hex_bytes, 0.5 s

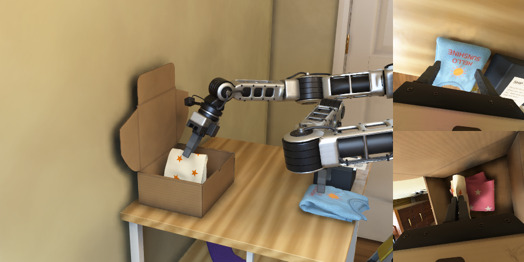R -27 526 1270, -47 86 -20, 38 40 83, 4. L 355 582 1193, 0 100 -1, 41 1 91, 81. Base. Camera 652, 0 34 94, 100 0 0

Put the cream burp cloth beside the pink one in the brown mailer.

7D19DA87C76A80E7C4F36800800800800800800439800800800
